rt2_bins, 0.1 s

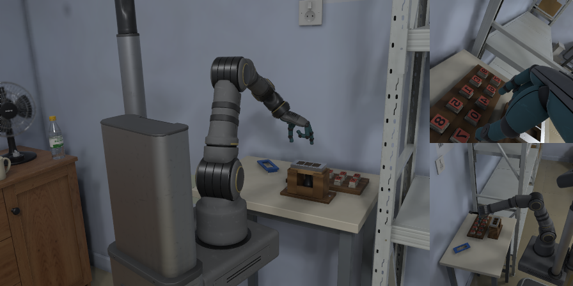R 520 56 153, 28 4 -96, 19 -98 2, 39, tips 13 3 105, 13 73 107, 5 36 62. Base. Camera -632 -666 545, 69 67 -28, 69 -72 -4

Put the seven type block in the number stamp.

0 130 131 117 127 139 128 150 128 131 128 128 126 128 128 128 128 128 128 128
